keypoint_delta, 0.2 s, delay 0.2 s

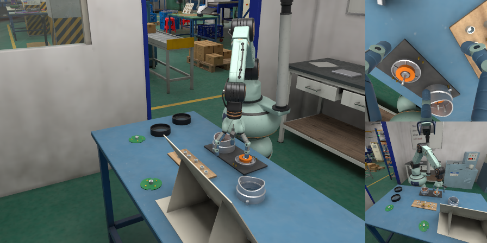R 201 639 1190, 1 100 1, -77 0 64, 119, tips 0 -68 147, 58 34 147, -59 34 147. Base. Camera 749, 0 39 92, 100 0 0

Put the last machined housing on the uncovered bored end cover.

R502500402519500518482502480t500500500i500500500m500500500 B500500500
